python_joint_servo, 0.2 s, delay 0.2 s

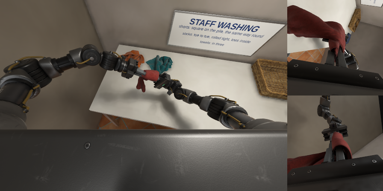R joints 35 20 -74 60 23 73 -24, 506 -32 293, 0 85 52, 3 -52 85, 7. L joints 63 31 -80 99 -38 7 -31, 506 -7 308, 0 -85 -53, 3 -53 85, 6. Torso joints 942. Base. Head 0 63. Camera 113 0 818, 45 0 -89, 0 -100 0
right.servo_j([0.608, 0.354, -1.297, 1.050, 0.403, 1.275, -0.415])
right.gripper.move(0.007)
left.servo_j([1.103, 0.548, -1.394, 1.720, -0.665, 0.125, -0.540])
left.gripper.move(0.006)
torso.move(0.942)
base.move(0.000, 0.000, 0.000)
head.move(0.000, 1.099)

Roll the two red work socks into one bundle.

right.servo_j([0.609, 0.354, -1.298, 1.050, 0.403, 1.274, -0.416])
left.servo_j([1.103, 0.548, -1.394, 1.719, -0.664, 0.126, -0.540])
head.move(-0.002, 1.098)
